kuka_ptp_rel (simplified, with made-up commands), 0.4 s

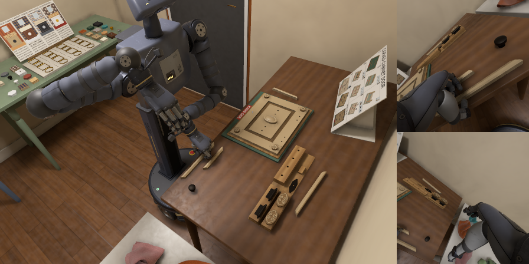R joints -4 110 42 126 102 -81 48, 401 -300 451, 0 0 -100, 100 0 0, 96, tips 15 -12 123, 21 106 124, 4 106 125, -13 107 122, -28 104 102. L joints 25 -2 -81 103 -13 -103 78, 337 -120 9, 1 1 -100, -100 0 -1, 13, tips 17 -27 106, 17 -67 108, 6 -43 74, -10 -40 66, -22 -39 60. Torso joints 768. Base. Camera 919 -704 1052, -49 49 -72, 78 61 -11

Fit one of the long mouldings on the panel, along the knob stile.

R: PTP_REL {A1 -0.08, A2 0.18, A3 0.04, A4 -0.14, A5 0.08, A6 0.08, A7 -0.03}
L: PTP_REL {A1 -1.51, A2 0.12, A3 0.94, A4 -1.03, A5 -1.18, A6 1.65, A7 -0.85}
